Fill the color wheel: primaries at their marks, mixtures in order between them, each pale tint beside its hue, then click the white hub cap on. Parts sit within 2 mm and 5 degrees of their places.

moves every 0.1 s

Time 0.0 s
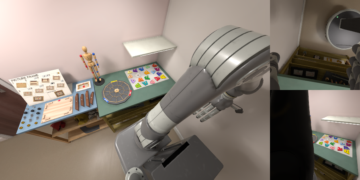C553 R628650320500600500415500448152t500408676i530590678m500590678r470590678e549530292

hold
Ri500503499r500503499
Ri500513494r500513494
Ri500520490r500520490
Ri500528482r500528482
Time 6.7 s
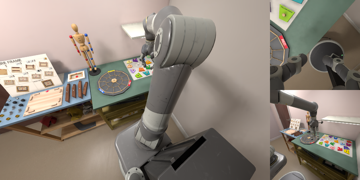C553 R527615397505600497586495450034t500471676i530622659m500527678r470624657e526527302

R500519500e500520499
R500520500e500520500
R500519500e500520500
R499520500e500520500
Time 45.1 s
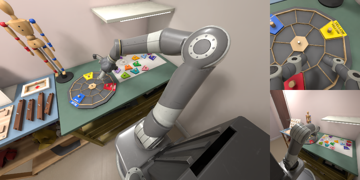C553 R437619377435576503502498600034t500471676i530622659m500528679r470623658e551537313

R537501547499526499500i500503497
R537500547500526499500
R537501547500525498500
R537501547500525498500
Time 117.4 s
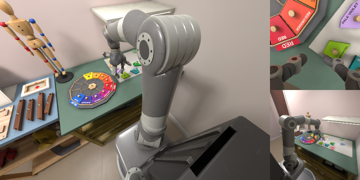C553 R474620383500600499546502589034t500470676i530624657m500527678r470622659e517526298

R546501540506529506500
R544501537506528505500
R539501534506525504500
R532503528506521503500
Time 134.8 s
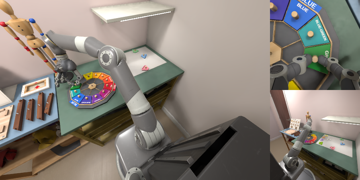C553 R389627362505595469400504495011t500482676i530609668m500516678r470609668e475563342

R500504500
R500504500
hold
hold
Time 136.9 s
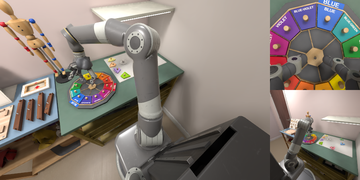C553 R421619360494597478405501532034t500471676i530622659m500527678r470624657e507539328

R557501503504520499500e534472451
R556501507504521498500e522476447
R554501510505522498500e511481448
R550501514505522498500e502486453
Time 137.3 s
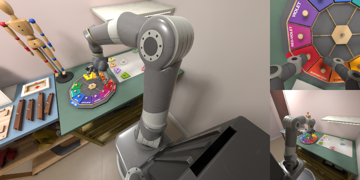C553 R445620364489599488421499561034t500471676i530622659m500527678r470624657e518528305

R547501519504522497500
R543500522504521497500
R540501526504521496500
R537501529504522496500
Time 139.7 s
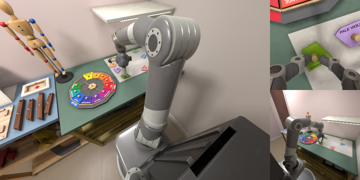C553 R478630394499600505480495598018t500478676i530621660m500519678r470624657e523529308

Rt500505500m500494500
R500501500t500505500m500494500
R500502500t500501499m500498499
R500503500t500503498i500501499m500495497r500496503
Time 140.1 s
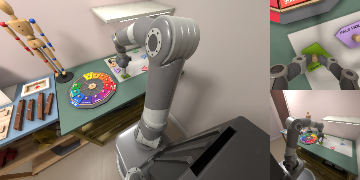C553 R478631394499600505480495598012t500481676i530621660m500516679r470624657e523529308

R500503500i500499501r500493506
Rt500504499i500498502m500493498r500493506
Ri500498502r500494505
Rt500503500i500498502r500492506
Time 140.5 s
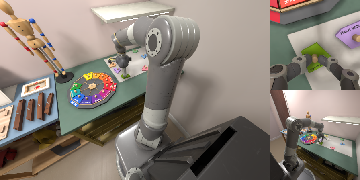C553 R478632394499600505480495598011t500482675i530618663m500516678r470617663e523529308

hold
R500497500e502500499
R500491500i500499500r500497502e502499496
R499485497501499500500e499498492
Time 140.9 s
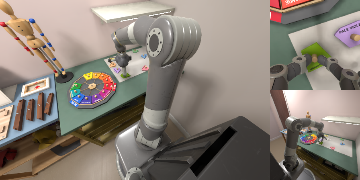C553 R478629393499600505480495598011t500481676i530616664m500515678r470611668e523529308

R496482493501495499500i500498501r500498501e497496488
R492484488500490499500i500494504e494495486
R488487482499485500500e493495483
R481491477499479500500
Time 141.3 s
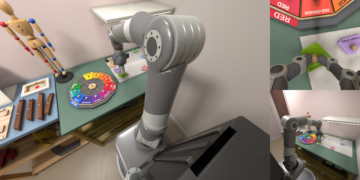C553 R473622387498600505462495592011t500481676i530611668m500515678r470609668e521527301

R475494474500475500500
R468497474500471500500
R463498475499469500500
R458498479499468500500
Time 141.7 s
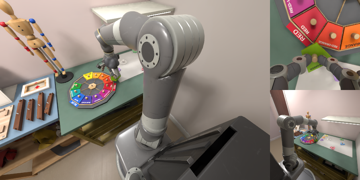C553 R461621377497600504429495571011t500481676i530610668m500515678r470609668e517526296

R453498483500467500500
R449498487500467500500e502509534
R446498492499467500500e499514546
R442498498499467501500e490519552
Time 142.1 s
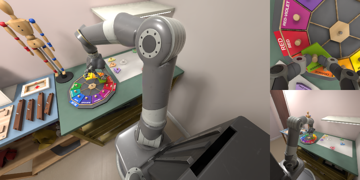C553 R438620371496600501404496526011t500481676i530610668m500515678r470609668e517530310

R437498501500468501500e478524553
R437498504500469501500
R439499508500471501500
R446501509500476500500
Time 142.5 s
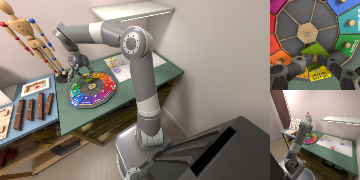C553 R407619373496600498404495473011t500481676i530610668m500515678r470609668e503542332

R455504509501481500500
R468507508501486501500
R478510506500491501500
R487512504500495501500
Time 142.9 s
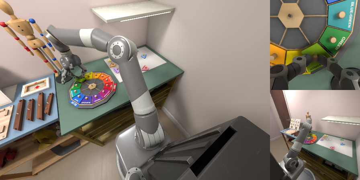C553 R394623375497600497411495455011t500481676i530610668m500515678r470609668e488552339

R494513502501498501500
R499508501501499501500
hold
hold
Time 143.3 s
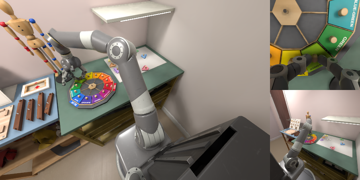C553 R393626376496600497411495454011t500481676i530610668m500515678r470609668e487554340

R500502500502500500500
R499504500
R499505500501500500500
R500505500
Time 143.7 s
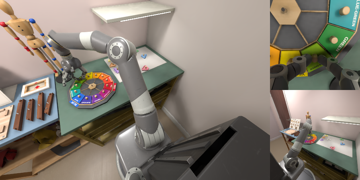C553 R393628376496600499411496454011t500481676i530610668m500515678r470609668e487554340

R501504500
R500503500
hold
hold
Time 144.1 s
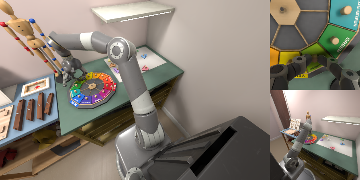C553 R393629376496600499411496454012t500481676i530610668m500516679r470609668e488554340

hold
R500501500t500502499m500497499
Rt500499500m500499500
Rt500498500m500502500
R500500500t500497500m500503500
R500498500t500496500m500504500
R500496500t500491500i500504497m500508500r500504497
R500492500t500491500i500509493m500510500r500510493
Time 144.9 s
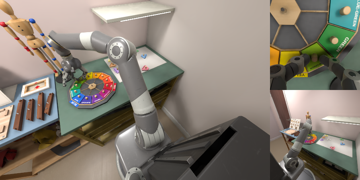C553 R393628376496600499411496454020t500477676i530610668m500520679r470610668e487554340

R501489500i500512492r500511492
R503485500500504500500t500497500i500510493r500510493e502497498
R505482501499510500500i500507495r500507495
R509485503498518499500i500503497
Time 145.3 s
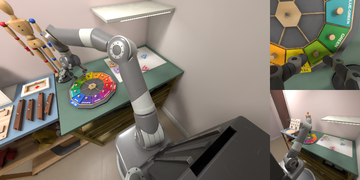C553 R394622376496600499408496460034t500470676i530623659m500528679r470623659e488552339

R513489504497526499500r500502498
R516493506496534499500i500501499
R520496508495541499500i500505496
R521499509495546500500i500505496r500503497e517492498
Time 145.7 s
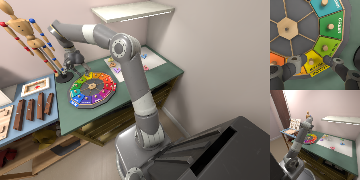C553 R401619379496600496401496511034t500470676i530622660m500528679r470622659e492549336

R523501510495549501500e522491497
R523501511494550503500
R522501512495551504500
R521500512496551505500
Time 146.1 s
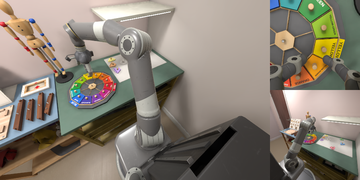C553 R412619384486599494445497583034t500470676i530623658m500528679r470622659e501544333

R520500512497550505500
R519500513498550506500
R518501514499549506500
R517500514500547506500e508487477
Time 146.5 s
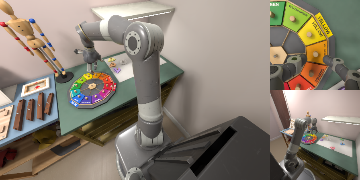C553 R420619391478597506518498598034t500470676i530623658m500528679r470622659e508536323

R515500514501545505500e505489478
R513500514502543504500
R511500513503541504500
R510501514504540504500
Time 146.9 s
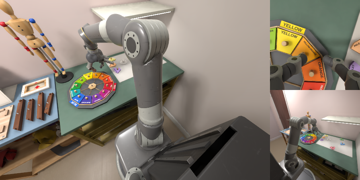C553 R426619397481595523575499566034t500470676i530623658m500528679r470622659e508532314

R511500516504539503500
R510500517504538502500
R509501519504537501500
R509501521504536501500
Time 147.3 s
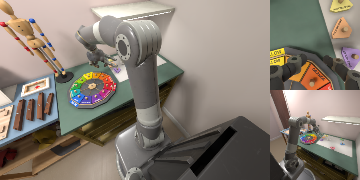C553 R431620406495593536599500514034t500470676i530623658m500528679r470622659e503532312

R509501524504532500500
R508501525504528500500
R507501526504523500500e486512519
R507501526503518499500
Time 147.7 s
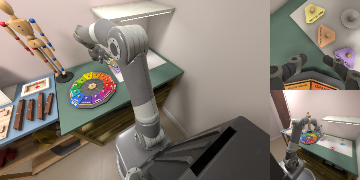C553 R434620416509591539597500478034t500470676i530623658m500528679r470622659e496536319

R508501527502514499500
R506501528501509500500
R505500529501505500500
R505501531
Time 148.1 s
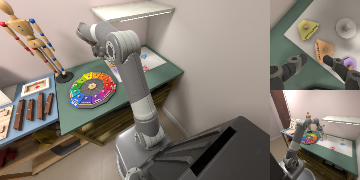C553 R437620430516591539592500462034t500470676i530623658m500528679r470622659e491543328

R504501531
R504501532
R503500531
R502501530
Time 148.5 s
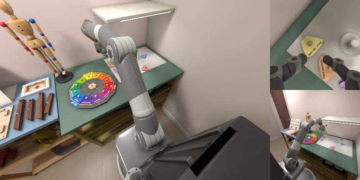C553 R438621442516591539593500462034t500470676i530623658m500528679r470622659e487551337

R501502525
R500504520
R500505514
R500507510
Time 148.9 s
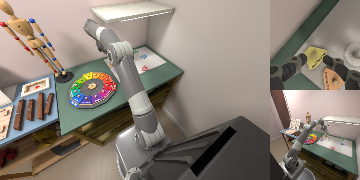C553 R439623452516591539593500462034t500470676i530623658m500528679r470622659e484559343

R500509506
R500509503
R500506500
hold
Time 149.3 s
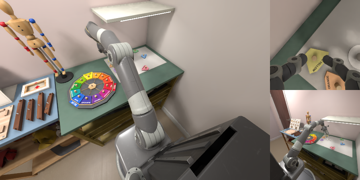C553 R439626453516591539593500462034t500470676i530623658m500528679r470622659e484560345

hold
R500504501500501500500t500503500m500496500r500503498
R500509501t500506500m500493500
R499511500
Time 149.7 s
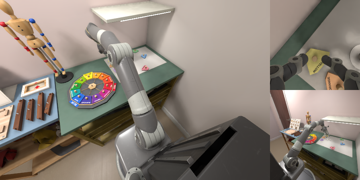C553 R439628453516591539592500462027t500474676i530623658m500524679r470624658e484561345

R500509500500500501500t500505500m500493499
R500507500t500505500m500493499
R500504500t500505500m500494500
R500502500t500505500m500495500
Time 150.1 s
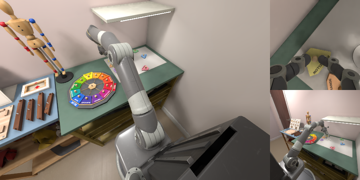C553 R438631453515591539592501461014t500479676i530623658m500517678r470625657e484561345

R500501500t500505500m500495500
R500502500t500502500m500494500
R500503500t500502499i500500499m500495498r500498502
Rt500503498i500497502m500495497r500494505
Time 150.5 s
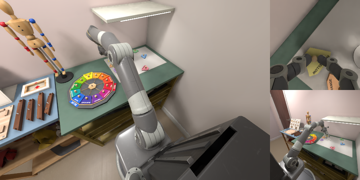C553 R438631453515591539592501462011t500480676i530622660m500515679r470624658e484561345

Ri500496503r500493506
Rt500503499i500498502r500492506
Rr500492506
Ri500502499r500492505
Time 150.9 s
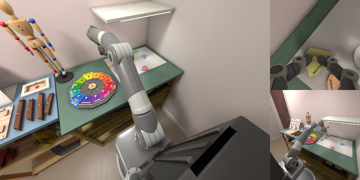C553 R438632453515591539592501462011t500481676i530616664m500515678r470614665e484561345

R500495500
R500488499
R501483497
R501482493i500499501m500496499r500500501e504493496
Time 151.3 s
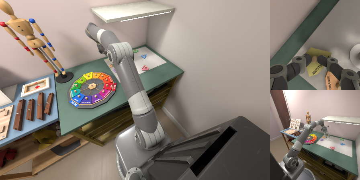C553 R439627453515591539592501462011t500480676i530616664m500515678r470610667e484560344

R501485488
R503488482
R503493476i500500499
R502496472
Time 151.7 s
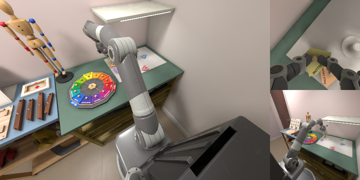C553 R440622444515591539592501462011t500481676i530614666m500515678r470610668e488552339

R502497470
R501498468
R501499468
R500499469
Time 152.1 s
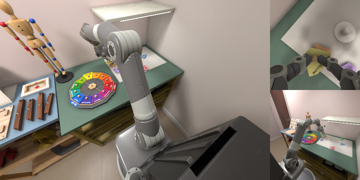C553 R440621430515591540592501462011t500481676i530611668m500515678r470610668e492543328

R499499470499497499500
R499499471499494499500
R498499472499491500500
R498499472499488500500
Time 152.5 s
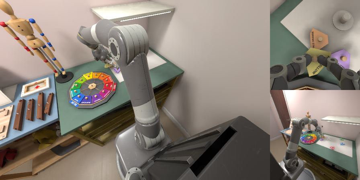C553 R439621417511591541596501472011t500481676i530611668m500515678r470610668e496536319

R498499473500484500500
R497499474500480500500
R496499475499477500500
R495499477499474500500
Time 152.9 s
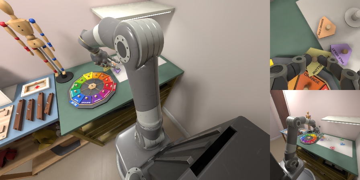C553 R437621405498591542600500505011t500481676i530611668m500515678r470610668e503530308

R495499478499470500500
R495499479499467500500
R495499482500468500500
R495499485500469500500
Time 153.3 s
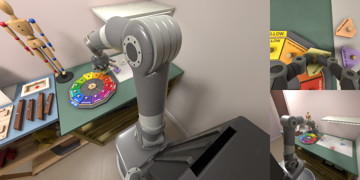C553 R435620396479591537586500551011t500481676i530611668m500515678r470610668e509527300

R494499486499470500500e511498498
R494499487499470500500
R494499489499470501500
R492499488499468501500
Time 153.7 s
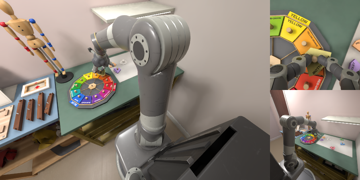C553 R431620390464591523554500584011t500481676i530611668m500515678r470610668e513527299

R491500488499466500500
R490500488499464500500
R488499488499462500500
R487499488499460500500
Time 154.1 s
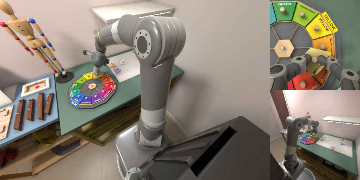C553 R426620384458591499500501600011t500481676i530611668m500515678r470610668e515529308

R486499488500459500500e505517541
R485500489500459500500
R483499490499460500500
R482500491499461500500
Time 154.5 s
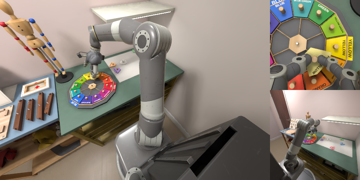C553 R419619378466591475441501581011t500481676i530611668m500515678r470610668e515538327

R482501492500463500500
R484501493500467500500
R486503494500473500500
R490506496500480500500
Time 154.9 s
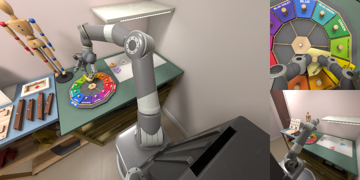C553 R413620375481591462411500545011t500481676i530611668m500515678r470610668e506548340

R493509497500486500500
R495511498500492499500
R498512499500496500500
R499510500
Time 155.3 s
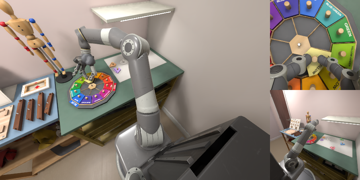C553 R412625374486591460406501535011t500481676i530611668m500515678r470610668e501553344

R500505500500500500500
hold
hold
hold
R500502501501499500500
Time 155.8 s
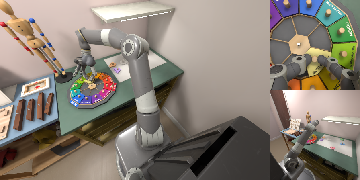C553 R412626374486591460406501535011t500481676i530611668m500515678r470610668e501553344

R500504500502498500500
R501503499
R501502499
R501502499
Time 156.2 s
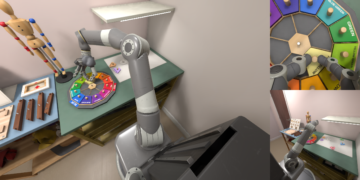C553 R412627374486591461406500533011t500481676i530611668m500515678r470610668e501553344

R500503500
R500504500
R500504500
hold
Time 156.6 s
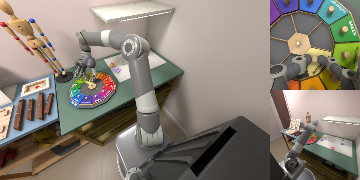C553 R412629374487591461406500533011t500481676i530611668m500515678r470610668e501553344

hold
Rt500501500i500503498m500497499
Rt500499500i500501500m500499500
Rt500498500m500502500
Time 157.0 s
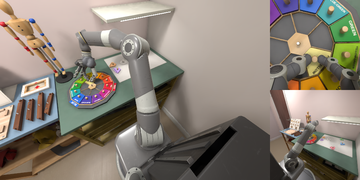C553 R412629374487591461406500533012t500480676i530611668m500516679r470610668e501553344

Rt500497500m500503500
Rt500496500i500498501m500504500
Rt500491500i500503498m500509500r500504497
Rt500488500i500509493m500510500r500509493
